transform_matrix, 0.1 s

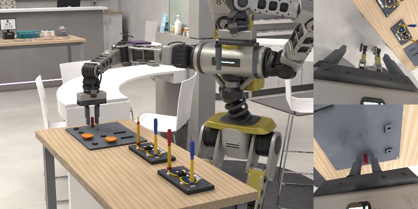R 349 -478 26, 0 0 -100, 84 -55 0, 26. L 437 174 311, 0 0 -100, 0 -100 0, 110. Camera 1989 790 583, -84 -49 -23, -51 86 0
right matrix: 0.545 0.838 0.001 0.349 0.838 -0.545 0.000 -0.478 0.001 0.001 -1.000 0.026; gripper: 0.026
left matrix: 1.000 0.001 0.000 0.437 0.001 -1.000 0.000 0.174 0.000 0.000 -1.000 0.311; gripper: 0.110

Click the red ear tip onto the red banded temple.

right matrix: 0.545 0.838 -0.005 0.349 0.838 -0.545 -0.006 -0.477 -0.007 -0.001 -1.000 0.026; gripper: 0.000
left matrix: 1.000 0.003 0.001 0.437 0.003 -1.000 0.000 0.174 0.001 0.000 -1.000 0.311
